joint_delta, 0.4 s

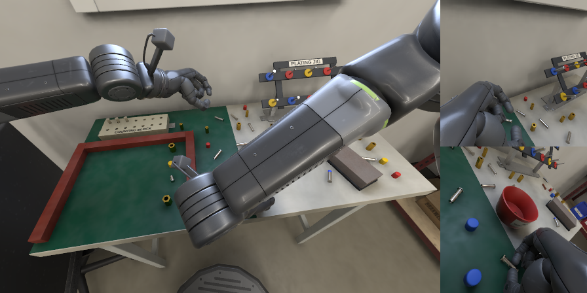R joints 127 -1 -109 127 92 -95 164, 326 -19 -4, 0 0 -100, 75 -66 0, 0, tips 17 34 107, 19 55 108, 7 44 74, -10 40 66, -21 39 60. L joints 118 54 -100 116 71 -40 92, 542 87 137, 8 -68 -73, -100 -5 -6, 12, tips 18 -28 106, 18 -66 108, 6 -43 74, -10 -40 66, -21 -39 60. Torso joints 178. Base. Camera 161 12 405, 64 9 -76, 12 -99 -2

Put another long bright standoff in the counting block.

R503502504501504499497501t501506497i501494498m500500495r500500495l501501495 L500500500500500500500499t500500500i500500500m500500500r500500500l500500500 B500500500
